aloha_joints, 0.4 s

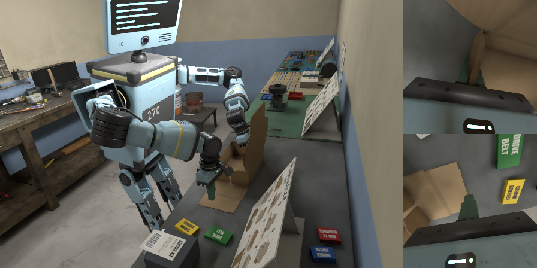R joints 112 45 -123 103 -89 66 -119, 446 -270 944, 0 -5 -100, -9 -99 5, 0. L joints 93 31 -108 103 -125 66 -97, 490 131 901, 38 0 -93, -2 -100 0, 9. Torso joints 508. Base. Camera 780 -952 1548, -41 81 -42, 90 42 -9
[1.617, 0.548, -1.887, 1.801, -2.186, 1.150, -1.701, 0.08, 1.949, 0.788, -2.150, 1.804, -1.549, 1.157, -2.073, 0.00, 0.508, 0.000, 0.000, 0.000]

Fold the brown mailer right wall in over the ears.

[1.609, 0.547, -1.894, 1.805, -2.221, 1.149, -1.677, 0.00, 1.844, 0.771, -2.168, 1.730, -1.617, 1.078, -2.183, 0.00, 0.507, 0.000, 0.000, 0.000]
